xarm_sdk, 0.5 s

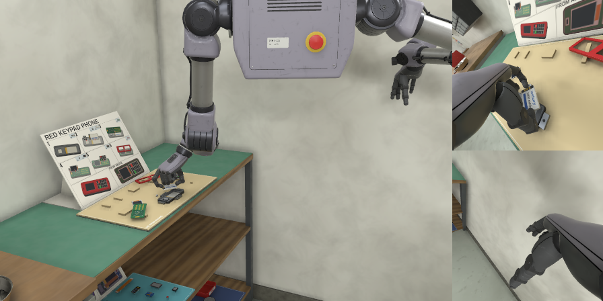R 456 -444 344, 0 0 -100, 100 0 0, 96, tips 15 -12 123, 26 105 124, 5 106 125, -16 106 122, -40 102 103. L 361 410 34, 2 0 -100, 53 -85 1, 30, tips 15 -16 109, 24 -77 110, 5 -45 63, -12 -43 56, -28 -40 51. Base. Camera -1131 97 648, 95 6 -30, 6 -100 -2
right.set_servo_cartesian([456.5, -444.2, 344.4, 180.0, 0.0, 90.0])
right.set_gripper_position(850)
right.move_thumb(15.0, -12.0, 123.1)
right.move_index(25.9, 105.4, 124.4)
right.move_middle(5.0, 106.3, 125.3)
right.move_ring(-16.1, 106.2, 121.7)
right.move_little(-39.7, 102.0, 103.2)
left.set_servo_cartesian([360.7, 409.9, 33.9, 179.7, -0.8, 31.9])
left.set_gripper_position(265)
left.move_thumb(14.7, -16.1, 108.6)
left.move_index(23.6, -76.5, 109.7)
left.move_middle(5.0, -45.5, 62.7)
left.move_ring(-11.8, -43.3, 55.9)
left.move_little(-27.8, -40.4, 50.7)
base.move(0.0, 0.0, 0.0)

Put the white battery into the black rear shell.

right.set_servo_cartesian([456.4, -444.1, 344.4, 180.0, 0.0, 90.0])
left.set_servo_cartesian([344.0, 392.8, 23.4, 180.1, 0.0, 71.4])
left.set_gripper_position(127)
left.move_thumb(16.0, -25.9, 106.6)
left.move_index(22.6, -67.5, 106.7)
left.move_middle(5.0, -45.5, 62.6)
left.move_ring(-11.7, -43.3, 55.9)
left.move_little(-27.6, -40.4, 50.6)
